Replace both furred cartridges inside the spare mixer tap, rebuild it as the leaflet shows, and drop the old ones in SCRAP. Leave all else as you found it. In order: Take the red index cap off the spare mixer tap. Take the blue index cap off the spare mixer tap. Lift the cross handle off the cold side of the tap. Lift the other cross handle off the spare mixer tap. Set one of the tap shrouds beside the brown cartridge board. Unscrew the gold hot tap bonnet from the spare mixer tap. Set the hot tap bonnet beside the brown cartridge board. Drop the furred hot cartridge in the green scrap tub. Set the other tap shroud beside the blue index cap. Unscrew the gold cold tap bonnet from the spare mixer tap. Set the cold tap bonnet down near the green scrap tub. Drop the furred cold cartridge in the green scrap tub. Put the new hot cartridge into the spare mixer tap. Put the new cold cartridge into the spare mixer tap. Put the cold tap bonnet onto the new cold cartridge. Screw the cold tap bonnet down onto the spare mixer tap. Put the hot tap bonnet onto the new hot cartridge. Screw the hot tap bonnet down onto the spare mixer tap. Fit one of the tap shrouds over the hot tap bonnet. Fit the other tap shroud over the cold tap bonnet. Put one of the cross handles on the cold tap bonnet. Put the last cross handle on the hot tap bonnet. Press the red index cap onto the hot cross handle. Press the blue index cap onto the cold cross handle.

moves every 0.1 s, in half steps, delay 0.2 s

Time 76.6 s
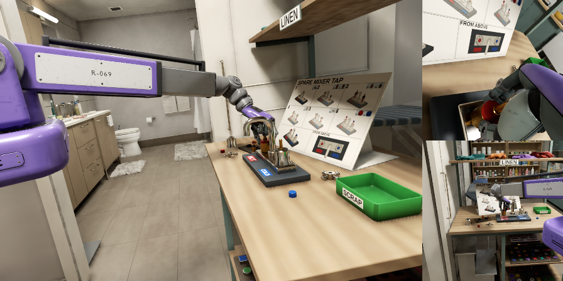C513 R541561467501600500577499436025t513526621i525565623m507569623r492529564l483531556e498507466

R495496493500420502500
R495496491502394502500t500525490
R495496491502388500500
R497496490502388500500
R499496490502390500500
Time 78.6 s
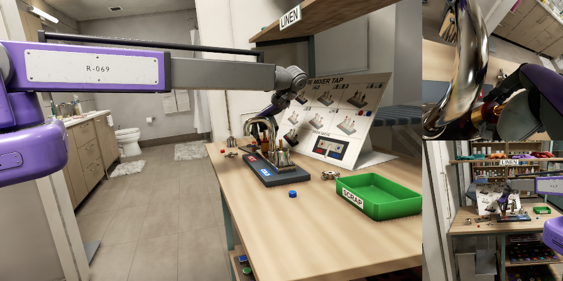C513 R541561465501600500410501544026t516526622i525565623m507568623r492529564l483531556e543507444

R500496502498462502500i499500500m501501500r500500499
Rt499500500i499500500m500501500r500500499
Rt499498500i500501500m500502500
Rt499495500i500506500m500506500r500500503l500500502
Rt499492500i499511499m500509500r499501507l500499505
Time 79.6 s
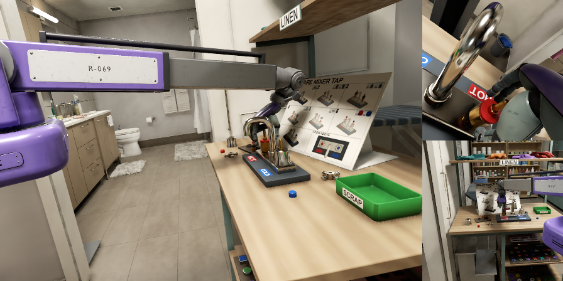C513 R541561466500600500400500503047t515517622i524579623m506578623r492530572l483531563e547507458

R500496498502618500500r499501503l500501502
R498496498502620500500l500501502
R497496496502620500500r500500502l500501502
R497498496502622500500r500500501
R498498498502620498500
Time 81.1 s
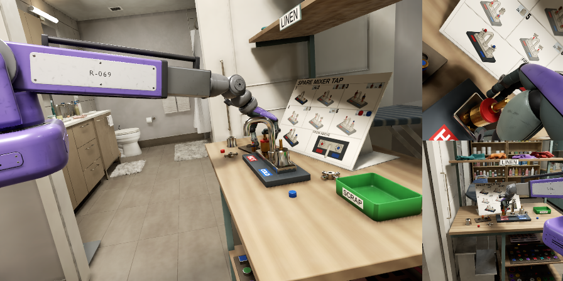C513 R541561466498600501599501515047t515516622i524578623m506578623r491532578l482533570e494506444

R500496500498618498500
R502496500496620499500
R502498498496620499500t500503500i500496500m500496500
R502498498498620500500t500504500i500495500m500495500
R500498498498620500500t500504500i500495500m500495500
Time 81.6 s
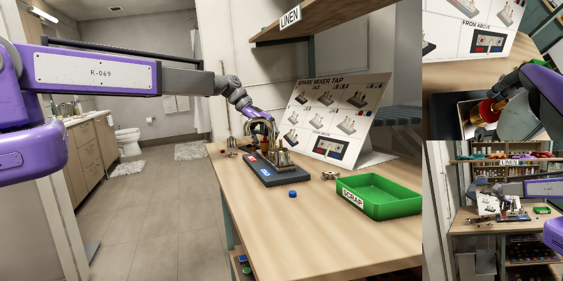C513 R541561466500600501574501432046t515516622i524578623m506578623r491532578l482533570e497506463

R500498498498620502500t500504500i500495500m500495500
R500498498498618502500t500504500i500496500m500495500
R500498498498618502500t500504500i500496500m500495500
R500496498498592502500t500504500i500495500m500495500
R500496498498548502500t500505500m500499500
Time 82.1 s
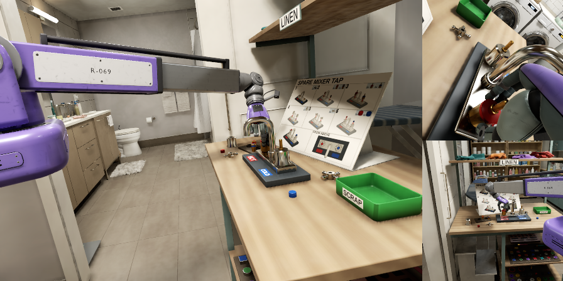C513 R541561466501600500473501404032t515523622i524570623m506569623r491532578l482533570e524507478

Rt500501500i500499500m500498500
Rt501509498i499497499m500494498r500499498l501500499
Rt502516495i499493498m500490496r500499496l501499496
R498498498500490500500l502499496
R498496498500452500500t502516495i499492498r500499496l502499496
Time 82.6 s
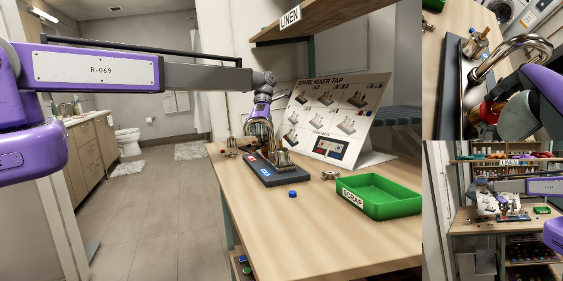C513 R541561466500600500454500411029t515524622i524568623m506568623r491531578l482532570e530507478

R500496498502412500500i499492499r500499496l502500496
R500496498500388500500t501517495i499491499m499491497r500499496l501499496
R500496498500382500500t501519494i498489498m499489497r500499496l501499496
R500496498500380498500t501521493i498488497m500488496r500499496l500499496
R498496498500380498500r500499496
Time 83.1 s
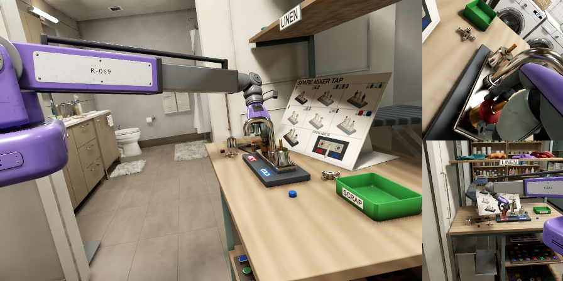C513 R541561466500600500510500400027t516526622i524568623m506568623r492530572l484531563e518507478

R498496498502380498500m500489496r500499496l500500498
R498496498502380500500r500499496l501501498
R498496498502380500500
R498496498502382498500r500500496l500501499
R498496498502384498500
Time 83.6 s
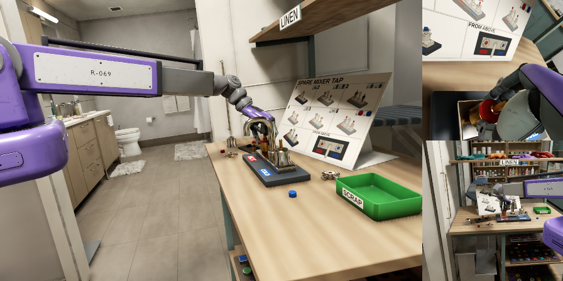C513 R541561466499600499589501455026t516526622i524567623m506567623r492528567l484531558e497506462

R497496496502386500500
R497496496502388500500
R497496496504390499500
R497496496504388501500
R498496498502384502500
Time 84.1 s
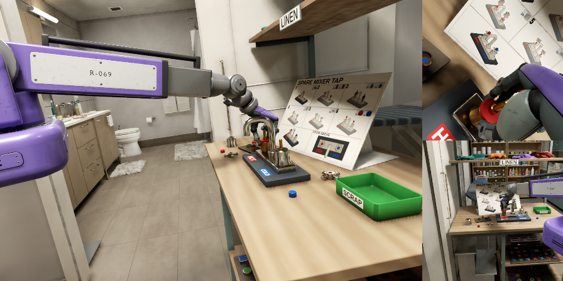C513 R541561466500600498583501555026t516526622i524568623m506568623r492528565l483531557e498505436

R498496498502382502500t500520493m500487495r500501498
R498496498502380502500
R500496498503380504500
R500496498503380504500
R500496498500380502500
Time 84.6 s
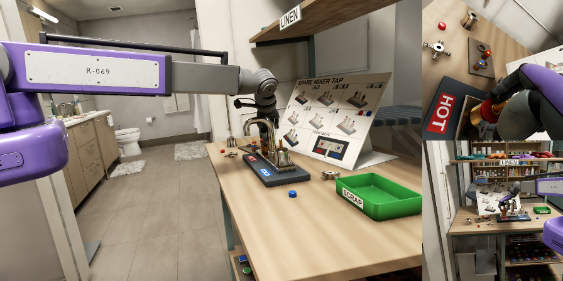C513 R541560466501600499500501600026t514526622i524567623m506568623r492529564l483531557e521506430

R500496498500382502500
R500496498498382502500
R500496498498380502500t501518494i499490498m500490496
R500496498498380502500t500508498i499496499m500496499r500500499
R500496498498384502500t501500500i500501500m500501500r500499500l501500500
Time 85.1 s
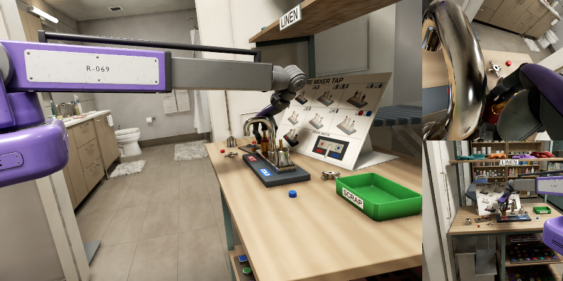C513 R541560466501600500422500562026t514526622i524567623m506567623r492529564l483531557e540506440

R500496498498418502500t500499500r499500500l500500499
R500496498498460500500i500501500m500501500r500501500l499500500
Rt499500500i500501500m500501500r500501500l500500501
Rt499499500i500502500m500502500l500500501
R498498498500500500500t500495499i500506500m500507499r500500502l501500503
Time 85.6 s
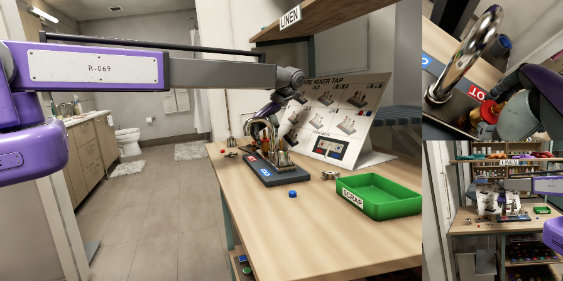C513 R541560466500600500400500500031t515523622i524569623m505570623r492529565l482531556e547506458

Rt500493499i500508500m500509499r500500507l500500505
Rt500495500m501506500r499501506l500500509
R500498498500502500500r499501506l500500505
R500498498500536500500l500500506
R500498498500578500500r500501503l500500505
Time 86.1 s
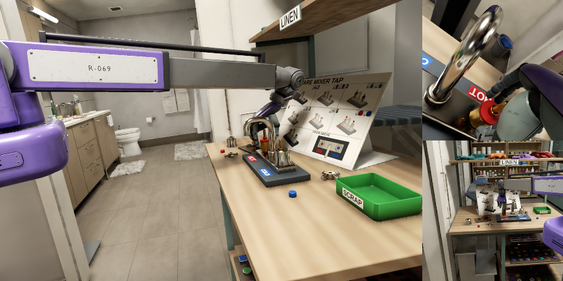C513 R541560466500600500400500500046t514517622i524578623m506578623r491530572l482531564e546506458

R500498498500608500500r500501503
R500498498500618500500r500501503l500501503
R498498498502620500500l500501502
R497498496502620498500r500500501l500501502
R497496496502622498500l500501502
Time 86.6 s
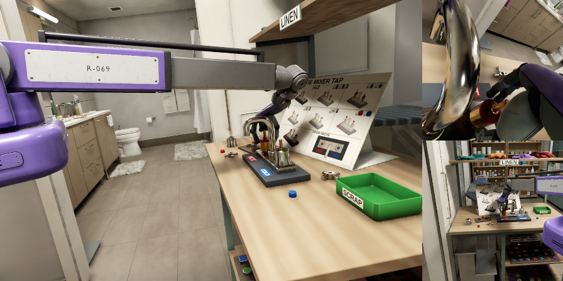C513 R541560466500600499432500573046t514517622i524578623m506578623r491531577l482532569e540506439

R498496498502622498500
R498496498502620498500
R498498498502618498500
R498498498502620498500
R498498498502620498500
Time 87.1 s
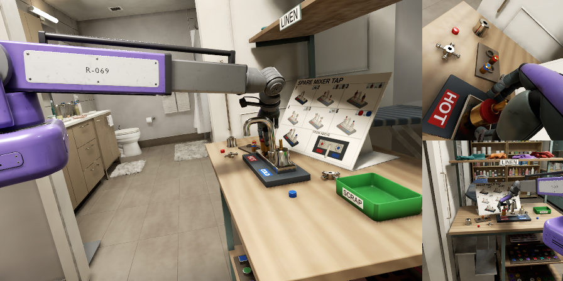C513 R541560466499600499524501597046t514517622i524578623m506578623r491531578l482532570e515505429

R498496500501616496500
R498496500499612496500
R500496500500612498500
R500496500500612498500
R500496500499616496500
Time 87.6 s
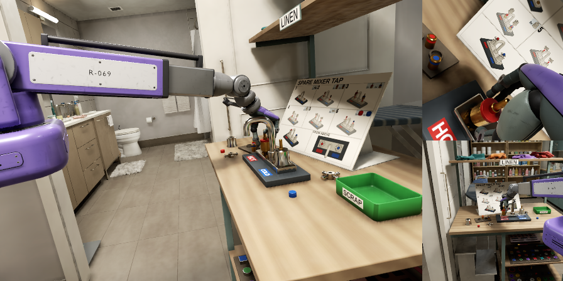C513 R541560466499600500590501544046t514517622i524578623m506578623r491531578l482532570e498505436

R500496500497618496500
R502496500498620498500
R502498498498620498500
R500498498498620498500t501503500i500497500m500496500
R500498498498620500500t501505500i500495500m500494500
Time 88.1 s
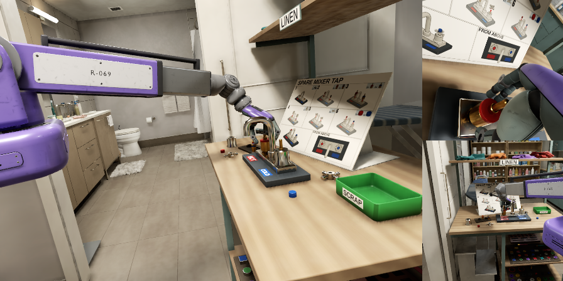C513 R541560466499600501587501450046t514517622i524578623m506578623r491531578l482532570e494505458

R500496500498620502500i500495500m500494500
R500498500498620502500t500504500i500496500m500494500
R500498498498620502500t500504500i500496500m500494500
R500498498498620502500t500504500i500496500m500494500
R500496498498596502500t500504500i500496500m500499500
